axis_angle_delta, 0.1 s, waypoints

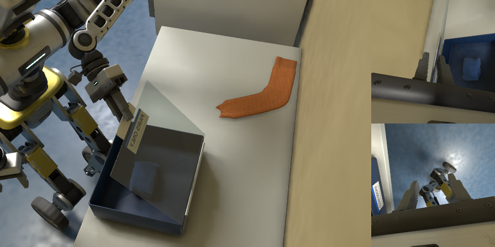R 290 -300 994, 0 0 -100, -71 -71 0, 58. L 492 -37 1161, 81 -29 -51, -58 -23 -78, 18. Base. Camera 942 -427 1953, -33 47 -82, 82 57 0

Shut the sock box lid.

right position: 0.0 0.0 0.0
left position: -5.9 -2.4 -7.1; rotation: -0.45 -0.46 -0.76 3.9; gripper: 2.7
base: 0.0 0.0 0.0
